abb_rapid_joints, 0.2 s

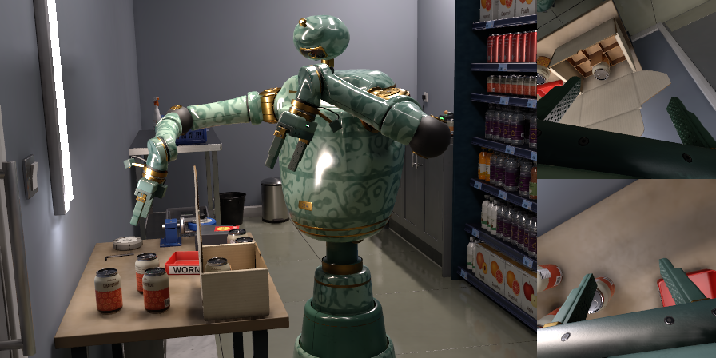R joints 87 42 -96 95 93 -101 135, 541 -272 994, 27 -27 -92, -72 -70 0, 80. L joints 78 58 -50 129 125 -116 -144, 413 213 1178, 32 -24 -92, 90 38 22, 110. Torso joints 398. Base. Camera 1394 1368 1417, -62 -76 -18, -77 64 -4
T_ROB_R: MoveAbsJ [87.0,41.8,-96.2,95.2,92.6,-101.4,134.7], vmax, fine, tool0;
T_ROB_R: g_MoveTo 80.1;
T_ROB_L: MoveAbsJ [77.5,58.4,-50.3,129.0,125.4,-116.3,-144.2], vmax, fine, tool0;
T_ROB_L: g_MoveTo 110.0;
Set_torso [397.6];
Set_base [0.0,0.0,0.0];

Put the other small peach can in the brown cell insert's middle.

T_ROB_R: MoveAbsJ [87.0,41.8,-96.2,95.2,92.5,-101.3,134.7], vmax, fine, tool0;
T_ROB_L: MoveAbsJ [75.6,56.0,-51.5,128.8,122.2,-115.8,-134.0], vmax, fine, tool0;
Set_base [0.1,0.0,0.0];
